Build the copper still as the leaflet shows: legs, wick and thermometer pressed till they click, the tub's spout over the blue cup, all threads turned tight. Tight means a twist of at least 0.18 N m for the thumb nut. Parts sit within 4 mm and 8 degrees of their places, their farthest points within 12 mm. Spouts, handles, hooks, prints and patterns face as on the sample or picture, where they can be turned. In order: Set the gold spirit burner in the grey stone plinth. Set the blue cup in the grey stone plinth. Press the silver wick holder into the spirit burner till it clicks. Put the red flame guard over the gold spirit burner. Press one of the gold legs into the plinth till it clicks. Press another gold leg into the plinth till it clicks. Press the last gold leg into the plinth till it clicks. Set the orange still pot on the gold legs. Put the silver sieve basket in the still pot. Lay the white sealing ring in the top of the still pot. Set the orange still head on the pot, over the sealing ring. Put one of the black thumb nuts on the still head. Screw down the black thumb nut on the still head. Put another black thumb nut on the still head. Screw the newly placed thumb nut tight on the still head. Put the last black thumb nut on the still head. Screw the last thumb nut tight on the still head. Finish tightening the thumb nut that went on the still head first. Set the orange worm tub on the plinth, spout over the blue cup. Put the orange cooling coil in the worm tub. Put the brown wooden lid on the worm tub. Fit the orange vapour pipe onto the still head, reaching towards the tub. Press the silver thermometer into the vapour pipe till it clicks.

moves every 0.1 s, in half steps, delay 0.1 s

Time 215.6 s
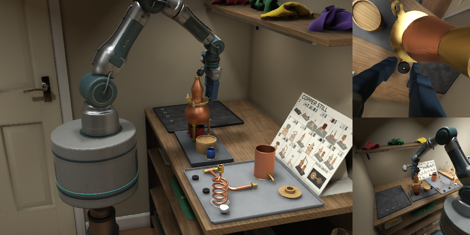C522 R541658712493598517462482591034e477540662

R491498491500440500500
R489498490500414500500
R488498488500398500500
R488498483499390498500
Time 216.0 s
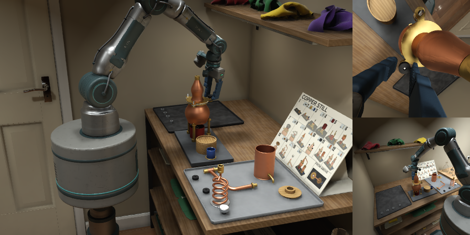C522 R539658711485598510420481557034e480542664

R492498482499388498500
R494498481497388499500
R499498483498388501500
R502498484498388501500
